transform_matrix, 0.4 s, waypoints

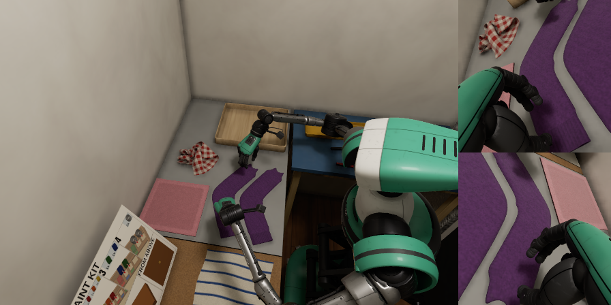R 498 -286 874, -1 -1 -100, 56 83 -1, 38, tips 15 21 124, 24 73 126, 7 74 125, -10 40 66, -21 39 59. L 526 13 881, -1 -1 -100, -39 92 0, 38, tips 15 -20 125, 24 -73 125, 6 -73 125, -10 -40 66, -21 -39 60. Base. Camera 415 575 1861, 14 -67 -73, -98 -20 0
right matrix: -0.828 0.561 -0.008 0.498 0.561 0.828 -0.010 -0.286 0.001 -0.013 -1.000 0.874; gripper: 0.038; thumb: 0.015 0.021 0.124; index: 0.024 0.073 0.126; middle: 0.007 0.074 0.125; ring: -0.010 0.040 0.066; little: -0.021 0.039 0.059
left matrix: -0.921 -0.390 -0.010 0.526 -0.390 0.921 -0.008 0.013 0.013 -0.003 -1.000 0.881; gripper: 0.038; thumb: 0.015 -0.020 0.125; index: 0.024 -0.073 0.125; middle: 0.006 -0.073 0.125; ring: -0.010 -0.040 0.066; little: -0.021 -0.039 0.060
base: 0.000 0.000 0.000

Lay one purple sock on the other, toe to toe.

right matrix: -0.828 0.561 -0.009 0.498 0.561 0.828 -0.010 -0.286 0.002 -0.013 -1.000 0.868; thumb: 0.015 0.020 0.124; index: 0.024 0.073 0.125
left matrix: -0.920 -0.391 -0.005 0.527 -0.391 0.920 -0.007 0.013 0.007 -0.005 -1.000 0.876; thumb: 0.015 -0.020 0.124; middle: 0.007 -0.073 0.125
